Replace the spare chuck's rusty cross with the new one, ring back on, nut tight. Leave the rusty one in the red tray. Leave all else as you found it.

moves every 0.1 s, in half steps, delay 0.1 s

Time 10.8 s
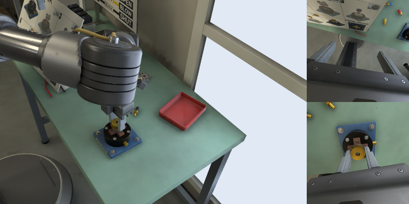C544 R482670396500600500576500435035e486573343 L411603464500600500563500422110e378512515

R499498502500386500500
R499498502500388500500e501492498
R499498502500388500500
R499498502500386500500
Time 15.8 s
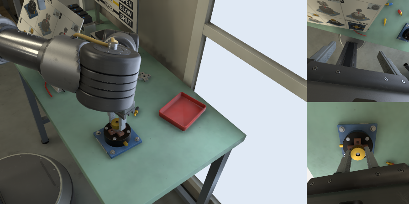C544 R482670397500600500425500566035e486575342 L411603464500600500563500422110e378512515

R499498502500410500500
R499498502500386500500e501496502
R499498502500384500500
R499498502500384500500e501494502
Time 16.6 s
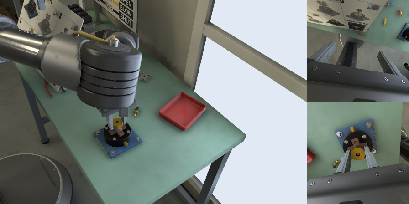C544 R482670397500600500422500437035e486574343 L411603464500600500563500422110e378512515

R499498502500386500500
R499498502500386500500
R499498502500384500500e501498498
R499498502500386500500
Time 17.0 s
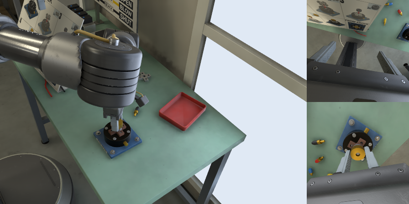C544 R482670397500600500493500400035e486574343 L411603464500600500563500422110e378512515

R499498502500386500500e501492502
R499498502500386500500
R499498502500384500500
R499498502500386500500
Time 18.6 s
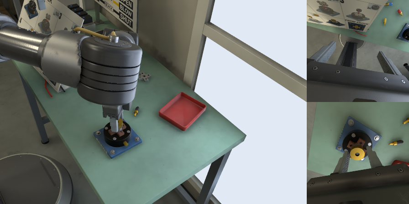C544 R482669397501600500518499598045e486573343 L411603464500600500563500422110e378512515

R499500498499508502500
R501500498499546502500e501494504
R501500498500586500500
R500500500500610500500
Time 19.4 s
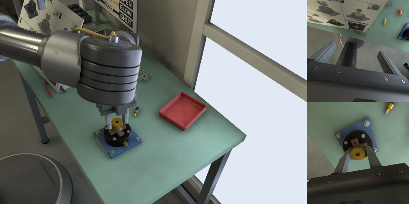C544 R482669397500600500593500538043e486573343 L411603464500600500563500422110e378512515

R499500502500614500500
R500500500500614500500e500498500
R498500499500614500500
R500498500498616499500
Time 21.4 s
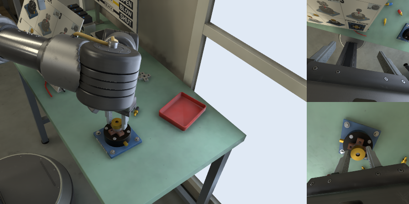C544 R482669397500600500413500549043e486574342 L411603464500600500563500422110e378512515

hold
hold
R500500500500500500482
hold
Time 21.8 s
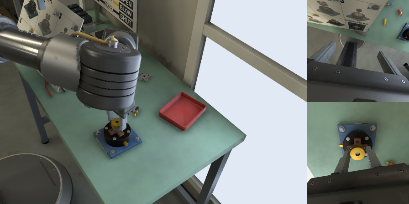C544 R482669397500600500425500566043e486574342 L411603464500600500563500422110e378512515

hold
hold
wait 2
R499500502500454500500
R499500502500410500500e501494502
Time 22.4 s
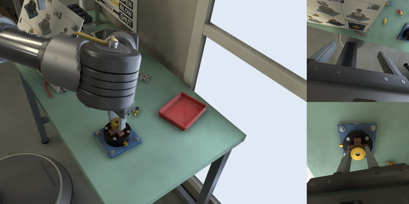C544 R482669397500600500425500566035e486574342 L411603464500600500563500422110e378512515

R499500502500388500500
R500500500500384500500
R500500500500386500500
R500500500500386500500e501494504
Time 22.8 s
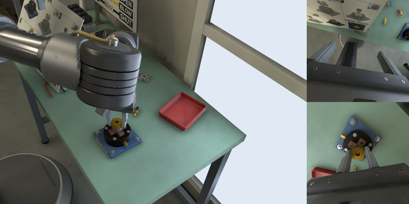C544 R482669397500600500400500502035e486574342 L411603464500600500563500422110e378512515

R500500500500386500500
R500500500500384500500
R500500500500384500500
R500500500500388500500
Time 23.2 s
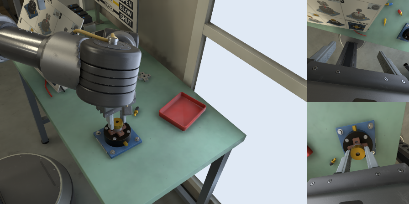C544 R482669397500600500430500429035e486573343 L411603464500600500563500422110e378512515

R500500500500386500500e501496504
R500500500500384500500
R500500500500386500500
R499500502500388500500
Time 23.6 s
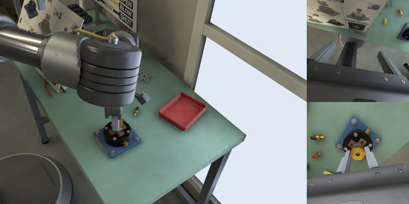C544 R482669397500600500503500400035e486573343 L411603464500600500563500422110e378512515

R499500502500386500500e502494507
R499500502500386500500
R499500502500384500500
R499500502500384500500
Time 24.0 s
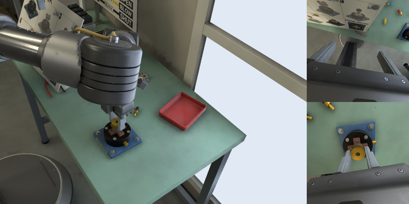C544 R482669397500600500574500433035e486573343 L411603464500600500563500422110e378512515

R499500502500386500500e501494502
R499500502500386500500
R499500502500386500500
R499500502500386500500
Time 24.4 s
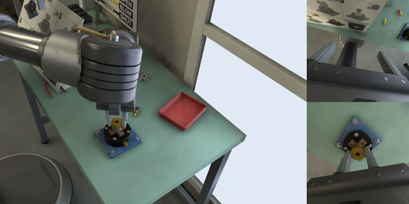C544 R482669396500600500600500507035e486572343 L411603464500600500563500422110e378512515

R499500502500384500500e501496498
R499500502500384500500
R499500502500386500500
R499500502500394500510
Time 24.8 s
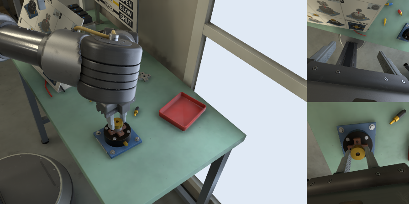C544 R482669397500600500563500577035e486572343 L411603464500600500563500422110e378512515

R499500502500430500508e501494498
hold
R500498500500496500500
R498500499500508500500
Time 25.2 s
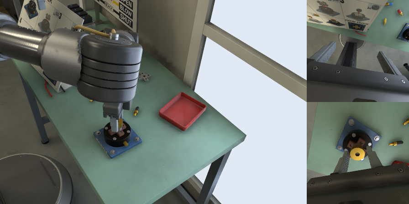C544 R482669397500600500517500598044e486572343 L411603464500600500563500422110e378512515

R498500499500546500500
R500500500500586500500
R500500500500608500500
R500500500500614500500e500500500
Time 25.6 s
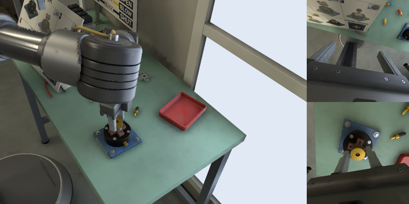C544 R482669397500600500546500589043e486572343 L411603464500600500563500422110e378512515

R500500500500616500500
R500498500500616500500
R498500499500614500500e500498500
R500500500500614500500
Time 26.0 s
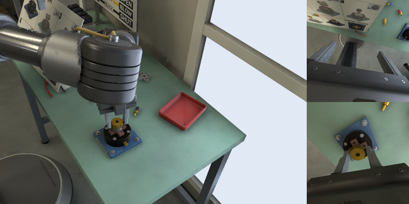C544 R482669397500600500596500528043e486573343 L411603464500600500563500422110e378512515

R499500502500614500500
R500500500500616500500
R498500499500614500500e499502502
R500498500500616500500
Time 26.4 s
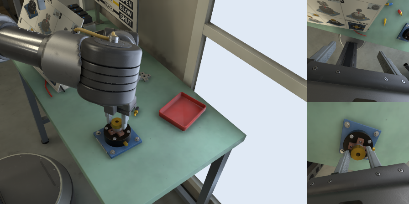C544 R482669397500600500587500451043e486573343 L411603464500600500563500422110e378512515

R500498500500616500500
R500500500500616500500e499500502
R498500499498614499500
R500500500500614500500
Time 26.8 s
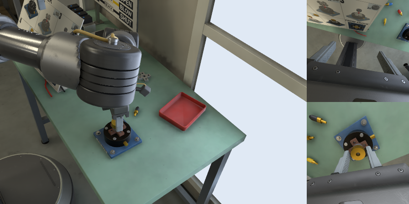C544 R482669397500600500524500403043e486573343 L411603464500600500563500422110e378512515

R499500502500614500500
R498500499500616500500e499502502
R500498500500614500500
R500498500500614500500
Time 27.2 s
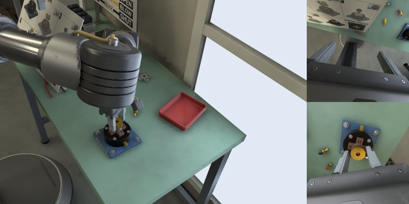C544 R482669397500600500446500416043e486574343 L411603464500600500563500422110e378512515

R500500500500614500500e500496500
R500500500500612500500
R500500500500614500500
R498500499499614502500
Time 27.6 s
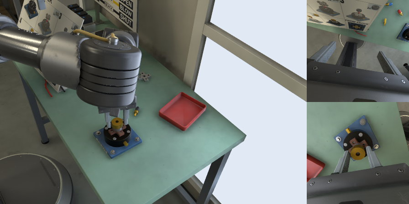C544 R482669397500600500402500481043e486573343 L411603464500600500563500422110e378512515

R500500500500614500500
R500500500500606500500e499500502
R499500502500570500500
hold
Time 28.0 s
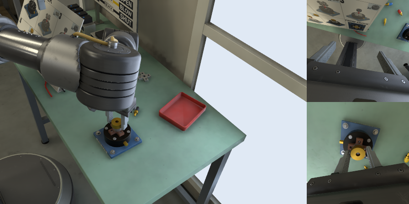C544 R482669396500600500417500556043e486574342 L411603464500600500563500422110e378512515

hold
R498500499500500500482
hold
hold
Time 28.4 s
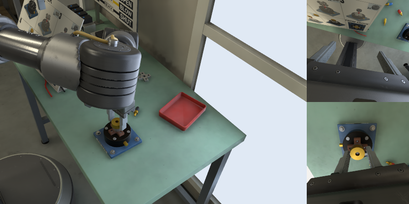C544 R482669397500600500425500566041e486574342 L411603464500600500563500422110e378512515

hold
hold
hold
R498500499500454500500
R498500499500410500500
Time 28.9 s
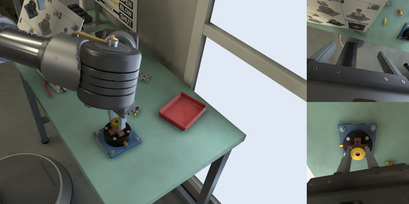C544 R482669397500600500424500565035e486574342 L411603464500600500563500422110e378512515

R498500499500386500500e500498500
R498500499500386500500
R500500500500386500500
R500500500500386500500e501494504
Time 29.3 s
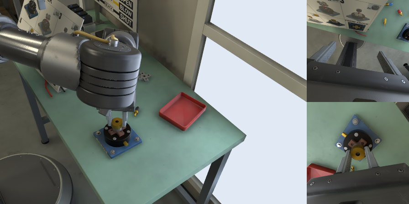C544 R482669397500600500400500493035e486574342 L411603464500600500563500422110e378512515

R500500500500384500500
R500500500500386500500
R500500500500384500500
R500500500500386500500
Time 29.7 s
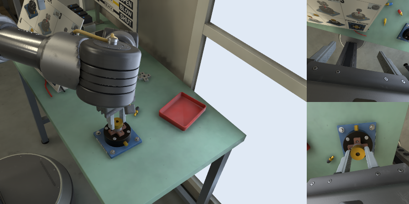C544 R482669397500600500437500422035e486573342 L411603464500600500563500422110e378512515

R500500500500386500500e501496504
R500500500500386500500
R500500500500386500500
R500500500500386500500e501496504
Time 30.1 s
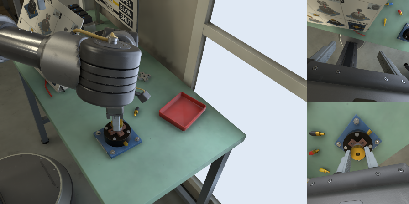C544 R482669397500600500513500401035e486573343 L411603464500600500563500422110e378512515

R500500500500386500500
R499500502500386500500
R499500502500386500500
R499500502500384500500e501496502
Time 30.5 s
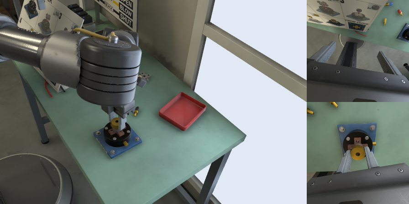C544 R482669396500600500580500440035e486573343 L411603464500600500563500422110e378512515

R499500502500384500500
R499500502500384500500
R499500502500386500500
R499500502500386500500e501494502
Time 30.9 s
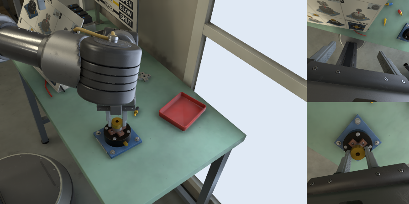C544 R482669396500600500599500517035e486573343 L411603464500600500563500422110e378512515

R499500502500384500500
R499500502500386500500
R499500502500388500500
R499500502500394500510e501496498
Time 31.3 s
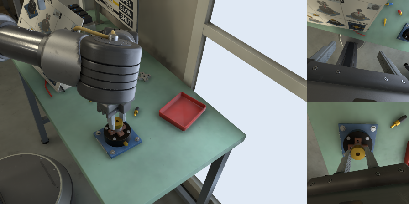C544 R482669396500600500556500583035e486572343 L411603464500600500563500422110e378512515

R499500502500428500509
hold
hold
R500498500500508500500
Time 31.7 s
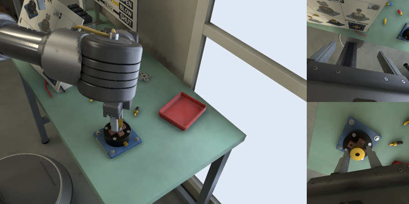C544 R482669397500600500517500599044e486572344 L411603464500600500563500422110e378512515

R498498499500546500500
R498500499500586500500
R498500499500610500500e499502496
R500500500500614500500
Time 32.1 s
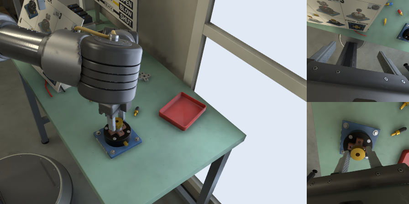C544 R482669397500600500555500584044e486572343 L411603464500600500563500422110e378512515

R500500500500614500500e500496500
R500500500500614500500
R500498500500614500500
R500500500500614500500
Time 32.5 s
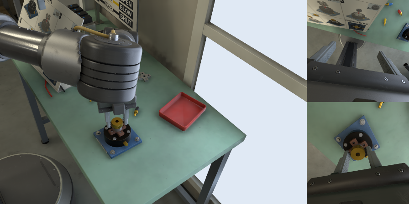C544 R482669397500600500598500518044e486572343 L411603464500600500563500422110e378512515

R500500500500614500500e499502502
R500500500501614498500
R499498502500614500500
R498500499500614500500e500498500
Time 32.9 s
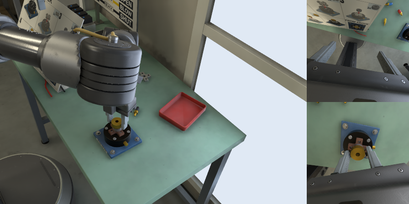C544 R482669397500600500581500442044e486573343 L411603464500600500563500422110e378512515

R500500500500614500500
R500500500498614499500
R500500500500614500500
R498500499500614500500e499498502
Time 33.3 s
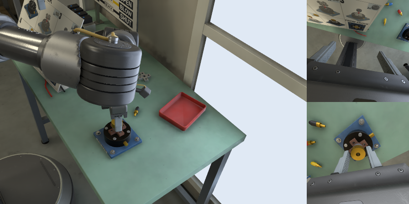C544 R482669397500600500514500401044e486573343 L411603464500600500563500422110e378512515

R498500499500614500500
R499498502500614500500
R500498500500614500500
R500500500500614500500
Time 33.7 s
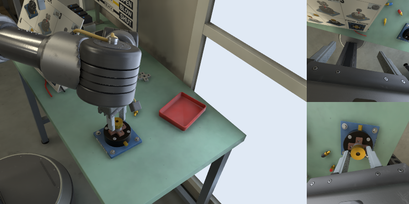C544 R482669397500600500438500422044e486573343 L411603464500600500563500422110e378512515

R500500500500614500500e500496500
R500500500500614500500
R500500500500614500500
R498500499499614502500
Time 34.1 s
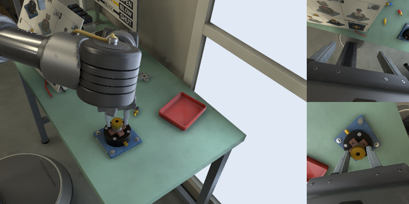C544 R482669397500600500400500491044e486573342 L411603464500600500563500422110e378512515

R500500500500614500500
R500500500500608500500e500498500
R499500502500570500500
R499498502
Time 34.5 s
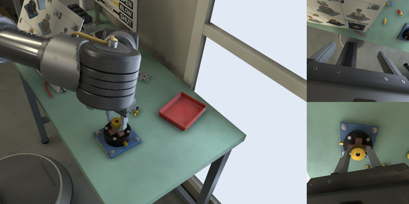C544 R482669397500600500422500562044e486574342 L411603464500600500563500422110e378512515

hold
R498500499500500500481
R500500500
hold
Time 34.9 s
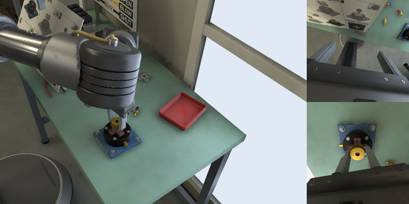C544 R482669397500600500425500567035e486574342 L411603464500600500563500422110e378512515

hold
hold
hold
R499500502500454500500
R499500502500410500500
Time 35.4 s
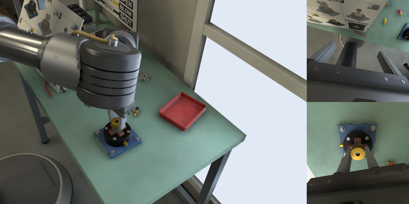C544 R482669397500600500424500565035e486574342 L411603464500600500563500422110e378512515

R499500502500388500500e501496498
R499500502500386500500
R499500502500384500500
R499500502500384500500
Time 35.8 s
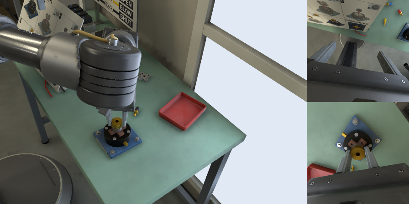C544 R482669397500600500400500492035e486574343 L411603464500600500563500422110e378512515

R500500500500386500500e500496500
R500500500500386500500
R500500500500386500500
R499500502500384500500e501494502
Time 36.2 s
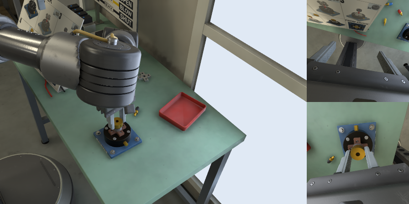C544 R482669397500600500436500423035e486573342 L411603464500600500563500422110e378512515

R499500502500384500500
R499500502500384500500
R499500502500386500500
R500500500500386500500
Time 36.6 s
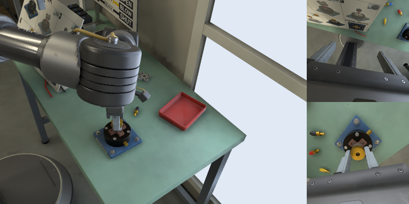C544 R482669397500600500512500401035e486573343 L411603464500600500563500422110e378512515

R500500500500384500500e501492504
R500500500500386500500
R499500502500384500500
R499500502500386500500
